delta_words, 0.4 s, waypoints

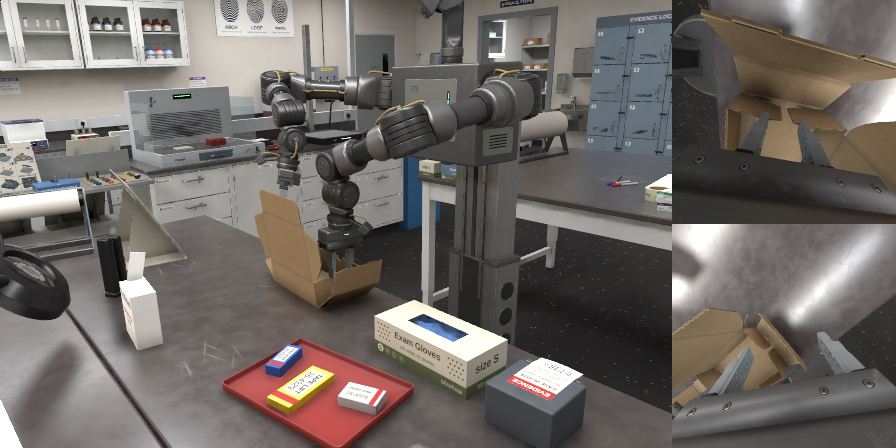R -184 393 1553, -22 96 -17, -11 15 98, 90. L -7 503 1291, -4 100 -2, -82 -4 -57, 41. Base. Camera 582, -1 28 96, 100 4 0

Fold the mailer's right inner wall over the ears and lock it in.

R left 44 down 29 away 31 tipaway 2 ccw 15 tipleft 9 L left 2 down 6 near 2 tipaway 0 open 1
